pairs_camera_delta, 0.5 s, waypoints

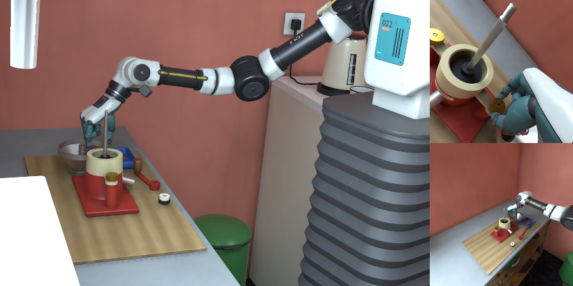R -308 12 1710, -8 94 34, -79 14 -60, 12, tips 14 27 124, 17 63 125, 7 45 62, -10 43 56, -22 41 51. Base. Camera 714, 8 -94 -33

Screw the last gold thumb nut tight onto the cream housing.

position x=+0 y=+1 z=+1 rotation rx=-4.7 ry=+49.4 rz=+17.8 grip=-12 thumb thumb_x=+4 thumb_y=+22 thumb_z=-6 index index_x=+2 index_y=-20 index_z=-7 middle middle_x=+0 middle_y=+0 middle_z=+0 ring ring_x=+0 ring_y=-1 ring_z=+0 little little_x=+1 little_y=+0 little_z=+0 | base forward=+0 left=+0 turn_left=+0.0
